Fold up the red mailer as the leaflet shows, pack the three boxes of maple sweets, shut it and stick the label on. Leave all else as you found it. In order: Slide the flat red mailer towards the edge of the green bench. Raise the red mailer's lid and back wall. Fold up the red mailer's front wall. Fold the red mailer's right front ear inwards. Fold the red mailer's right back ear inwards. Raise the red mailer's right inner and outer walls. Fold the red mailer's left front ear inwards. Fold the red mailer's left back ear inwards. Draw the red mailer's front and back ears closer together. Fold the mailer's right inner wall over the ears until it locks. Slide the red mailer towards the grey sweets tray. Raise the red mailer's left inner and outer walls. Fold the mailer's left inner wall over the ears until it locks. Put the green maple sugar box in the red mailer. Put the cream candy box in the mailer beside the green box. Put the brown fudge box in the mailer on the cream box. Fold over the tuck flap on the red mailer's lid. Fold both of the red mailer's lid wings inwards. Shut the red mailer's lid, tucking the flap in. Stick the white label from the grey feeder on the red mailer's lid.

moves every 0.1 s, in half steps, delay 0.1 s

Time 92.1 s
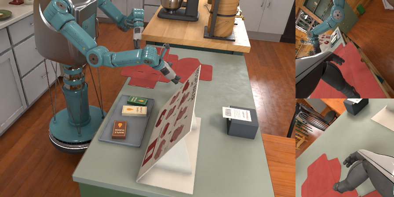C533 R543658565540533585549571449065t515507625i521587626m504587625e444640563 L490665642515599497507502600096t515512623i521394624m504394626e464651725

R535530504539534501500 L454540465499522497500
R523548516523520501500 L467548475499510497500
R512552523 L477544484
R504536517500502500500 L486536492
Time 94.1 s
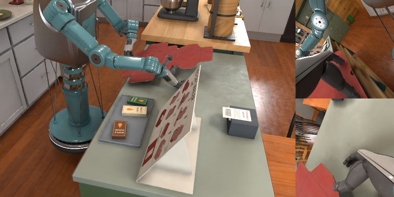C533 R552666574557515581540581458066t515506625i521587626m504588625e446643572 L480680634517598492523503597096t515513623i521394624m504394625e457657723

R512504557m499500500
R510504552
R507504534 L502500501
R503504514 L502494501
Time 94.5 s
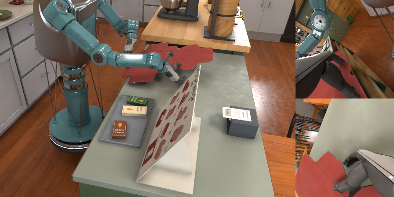C533 R554666584557515581540581457066t515506625i521587626m504588625e446644576 L480680634517598493523503597096t515512623i521394624m504393625e457657723

L502488501
L502486501
L504476500501500498500
Rm500500499 L512466497499500491500m500501500
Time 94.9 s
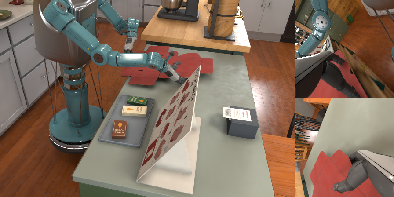C533 R554666584557515581540581458066t515506625i521587625m504588625e446644577 L480677634517598494522502597096t515512623i521394624m504393625e459656723

L535472493493498471500
L557482488488498451500
Rm499501500 L569490486486498442500
L570494484484498441500
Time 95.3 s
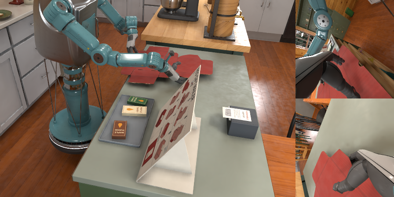C533 R554666584557515581539581458065t515506625i521587625m504586625e446644577 L490672632541591489522502598096t515512623i521394624m504394625e460655723

L564506488485498444500
Rm499502500 L552520490488500451500e465522511
L534530493492500468500
L517534496494500482500
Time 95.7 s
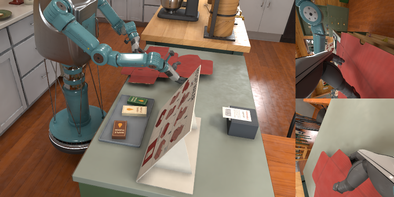C533 R554666584557515581540581458065t515506625i521587625m504587625e446644577 L503673629571568481522504597096t515512623i521394624m504394625e455657726

L504534500
L502530501
L502522501
Rm499501501
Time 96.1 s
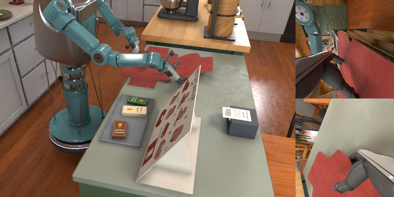C533 R554666584557515581540581458066t515506625i521588625m504587625e446644577 L504677629575563480523505597096t512513623i520394624m504394625e451660727

Lt505499500
Lt506499501i503500500
L501512503i504501500
R492500508501496498500t500495500i500504500m498506500 Lt507498501
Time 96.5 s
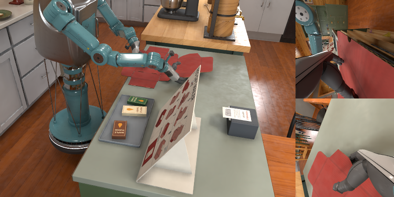C533 R554667584557515581540581458066t515506625i521588625m504588626e446644577 L504678629575563479523505597096t511513622i519394624m504394625e451660727

R477496518499486497500i500505500m498507499e482518490 Lt508498501
R465492526495480496500i500504500m499507499e474522480 Lt509498501i505502501
R461490529494478493500m499505499e472522475
R461488531494476493500e473518476 Lt510498501
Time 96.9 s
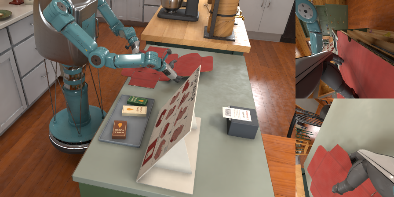C533 R548666588549516586546579460077t515502625i521595625m503594625e443647575 L505677629575563479523505597096t512513622i520393623m504394625e451660727

R461488531494476493500m501499500e476514475 Li504503501
R460482527492476483500i500496500m501497500e469514465 Lt510497501i505503501
R456476521489472469500e460520461 L499516502i505504501
R451472514486470457500i500494501e452526469 Lt511496501i504505501
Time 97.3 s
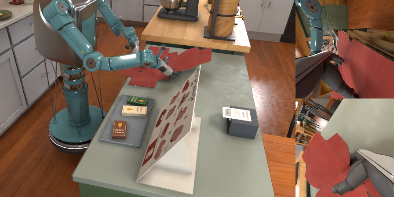C533 R539663594535517592560572464079t515501625i521597624m504594625e437651569 L505677629575563479523505597096t513513622i521393623m504394625e451660727

R446474510484468450500i500493501m500498500 Li504507502
R442478508483472447500i500492502 Li504509503
R438486508482476445500 Lt511495502i503511504
R435492509480478446500i500493501m500497501 Lt511494502i503513504
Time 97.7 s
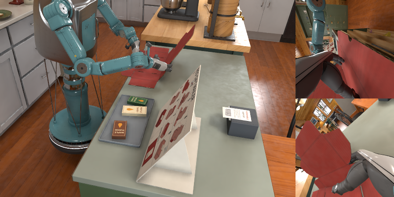C533 R527658596522519596587541472077t515501625i521593625m504594625e426656564 L505677628575563479523505597096t514514622i521394624m504394625e451660727

R431500510478478449500 Lt511493502
R431508508481478457500 L500518504503498503500t511492502i503512503
R434518507484476465500m501497500 Li503512503
R441524505489476476500i500498500
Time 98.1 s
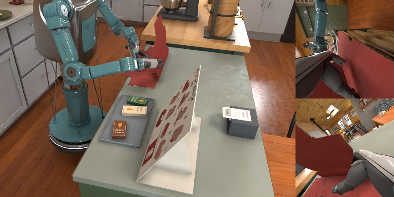C533 R512659598515527595598506483075t515501625i521589626m504594626e413662563 L505677628575563479523505597096t515514622i521397625m504394625e451660727

R449528502492476483500m501495500 Lt511494501i503512503
R463522500496482490500i500503500m500494500 Lt511495500i503512502
R483512499500490496500i500504500m500494499 Li503512502
Lt510496500i503511502
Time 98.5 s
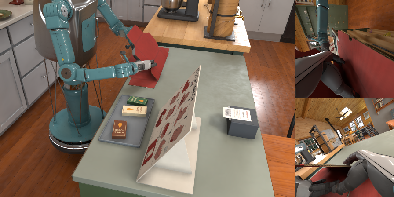C533 R502663599505531595600493497075t515501625i521589626m505593626e406664562 L505677629575563479523505597096t515512622i521400626m504394625e451660727

Rm499495499 Lt505496501
Lt506496501
Rm499495500 Lt505496501
Lt504496501
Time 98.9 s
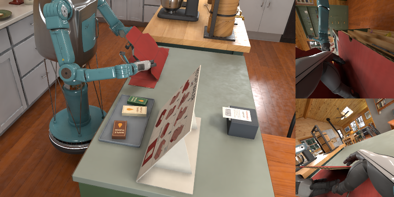C533 R502663599504530595600493498076t515501625i521591626m505593625e406664562 L504677628575563478523506597096t515512622i521401626m504394625e451660727

hold
Rm499494500 L500518504t500496501
Lt504496501
Lt506497501
Lt506497501
Lt505497501i504509502
Lt506497501
Lt505497501
Lt506497501i504510502
Lt504497501i505510502
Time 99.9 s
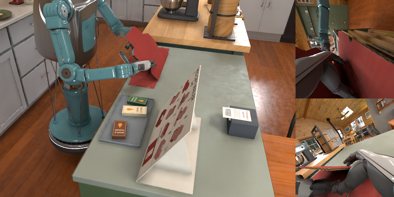C533 R502663599504530595600493498075t515501625i521591626m504592625e406664562 L504677628575563478523506597096t514511622i521402626m504394625e451660727

Lt506497501
Lt504497501
Lt506497501
R509500499500504504500 Lt504497501
R529486499502514510500
R551476498506524518500 Lt505497501
R568474494511526526500 Lt504497501
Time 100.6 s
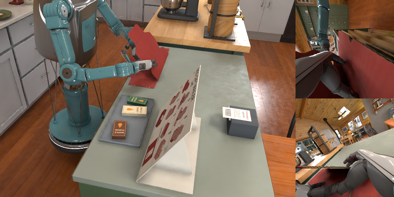C533 R506661599508529595600497492073t515501625i521591626m504588625e407664563 L504677628575563478523507597096t514511622i521402626m504394625e451660727

R573480492516524535500m500500501 Li505509502
R574490490518522540500m500501501 Lt506497501
R566500487517520542500m500502501 Lt505497500i505508501
R556504476518518540500m500503500 Lt503497501
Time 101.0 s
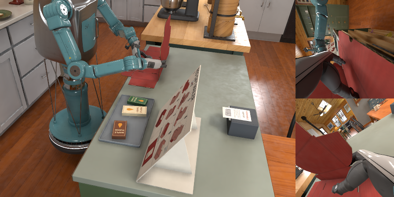C533 R521658597517522596594524477073t515501625i521591626m504588626e418660563 L504677628575563478523507597096t514511622i521402626m504394625e451660727

R541506459514514534500 L500512504t505497500i504507501
R517504429508508523500m500502499 L502494505t501496501
R492502407501504509500 L508472501507500509500t505497501i504508502
R473500406494500498500 L526454496510500524500t498500501
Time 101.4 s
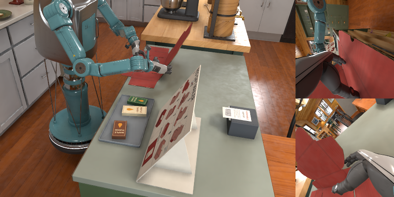C533 R528658586521518596585546473075t515501625i521591626m504591625e426655560 L505676629574564479522505597094t516508622i524406627m504394625e451660727

R462498425484494487500 L541446489511500540500t499504501i498493499
R452496464472488475500 L555450489514500554500t496504500i497487497
R440492503460484466500 L560460486516502559500t500503500i497487497
R436492523456482460500 L563484485514502558500
